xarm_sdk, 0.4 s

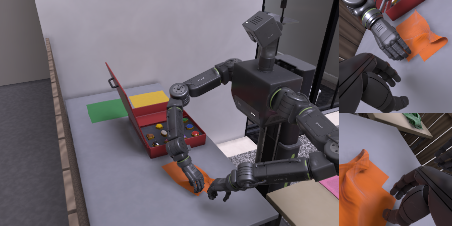R 435 117 29, 0 1 -100, -47 88 1, 26, tips 13 20 104, 18 59 105, 4 59 105, -11 59 102, -23 61 92. L 404 264 94, 0 -1 -100, -50 87 -1, 26, tips 13 -20 105, 17 -59 105, 3 -59 105, -11 -59 102, -23 -61 92. Base. Camera 876 946 951, -31 -80 -51, -93 37 -2
right.set_servo_cartesian([435.3, 117.4, 29.2, 179.7, 0.1, -152.0])
right.set_gripper_position(273)
right.move_thumb(12.7, 20.4, 104.2)
right.move_index(17.7, 58.7, 105.3)
right.move_middle(3.7, 59.1, 105.0)
right.move_ring(-10.8, 59.2, 102.5)
right.move_little(-23.4, 61.4, 91.5)
left.set_servo_cartesian([403.6, 264.3, 93.6, -179.6, -0.2, -150.0])
left.set_gripper_position(278)
left.move_thumb(12.7, -19.9, 104.7)
left.move_index(17.4, -58.8, 105.1)
left.move_middle(3.3, -58.9, 105.2)
left.move_ring(-10.6, -59.2, 102.1)
left.move_little(-23.0, -61.3, 91.6)
base.move(0.0, 0.0, 0.0)

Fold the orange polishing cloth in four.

right.set_servo_cartesian([435.5, 115.3, 16.2, 179.7, 0.1, -152.0])
right.set_gripper_position(276)
right.move_thumb(12.8, 20.6, 104.3)
right.move_index(17.7, 59.3, 105.5)
right.move_little(-23.4, 61.2, 91.5)
left.set_servo_cartesian([403.5, 264.2, 93.5, -179.6, -0.2, -150.1])
left.set_gripper_position(273)
left.move_thumb(12.9, -20.2, 104.8)
left.move_middle(3.3, -58.8, 105.2)
left.move_ring(-10.6, -59.6, 102.2)
left.move_little(-22.9, -61.1, 91.6)
base.move(0.1, 0.2, 0.0)
